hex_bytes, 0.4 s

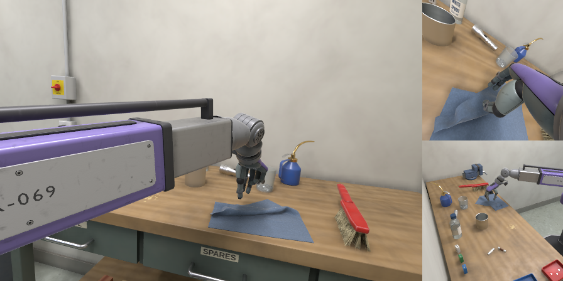R 113 247 609, -5 100 4, 47 -1 89, 32, tips 15 24 122, 24 71 123, 7 71 123, -8 32 79, -18 33 70. Camera 310, 1 16 99, 100 -7 0

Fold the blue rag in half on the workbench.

689A947DB7947F4AAEA70800800800800800800800800800800800800800800800
